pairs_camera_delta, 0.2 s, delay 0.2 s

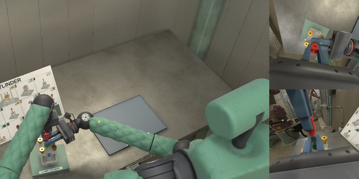R -411 242 1746, -83 43 -34, -55 -65 52, 14. L -403 204 1706, -12 68 72, 89 -25 38, 22. Base. Camera 1656, 12 -68 -73

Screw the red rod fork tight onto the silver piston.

R: position x=+0 y=+0 z=+0 rotation rx=+0.1 ry=+0.0 rz=-0.1 grip=-14 | L: position x=-1 y=+0 z=+0 rotation rx=-1.4 ry=+7.7 rz=+8.2 grip=+15 | base forward=+0 left=+0 turn_left=+0.0
